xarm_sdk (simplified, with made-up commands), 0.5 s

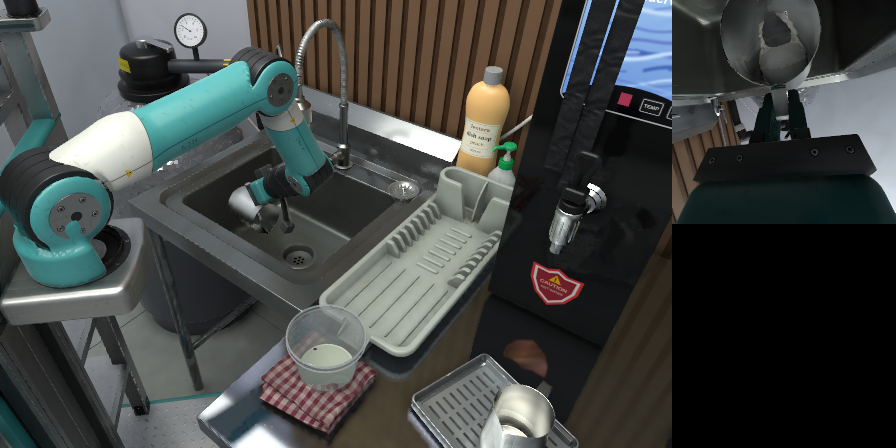R 469 344 833, -46 64 -61, -82 -58 0, 14. Camera 515 -694 1554, 11 77 -63, 99 -14 0
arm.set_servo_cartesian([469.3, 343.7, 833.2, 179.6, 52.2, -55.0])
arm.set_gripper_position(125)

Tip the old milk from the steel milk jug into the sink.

arm.set_servo_cartesian([465.9, 346.5, 830.3, 179.2, 71.6, -59.1])
arm.set_gripper_position(0)
